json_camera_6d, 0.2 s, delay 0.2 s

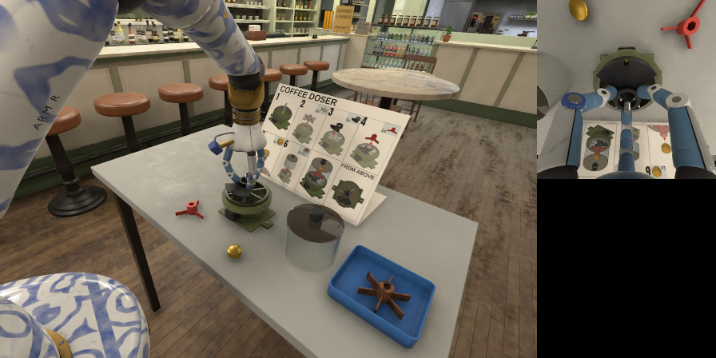R -52 0 653, -3 85 53, -32 -51 80, 34, tips 0 -24 146, 22 13 147, -22 13 146. Base. Camera 1280, 4 -85 -53
{"arm": {"position": [-0.052, 0.000, 0.653], "rotation": [-0.946, 0.149, -0.289, -0.324, -0.512, 0.795], "gripper": 0.034, "thumb": [0.000, -0.024, 0.146], "index": [0.022, 0.013, 0.147], "middle": [-0.022, 0.013, 0.146]}, "base": [0.000, 0.000, 0.000]}

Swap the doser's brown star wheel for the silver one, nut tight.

{"arm": {"position": [-0.053, 0.008, 0.658], "rotation": [-0.947, 0.147, -0.287, -0.321, -0.513, 0.796], "gripper": 0.020, "thumb": [0.000, -0.013, 0.142], "index": [0.008, 0.003, 0.140], "middle": [-0.009, 0.007, 0.140]}, "base": [0.000, 0.000, 0.000]}
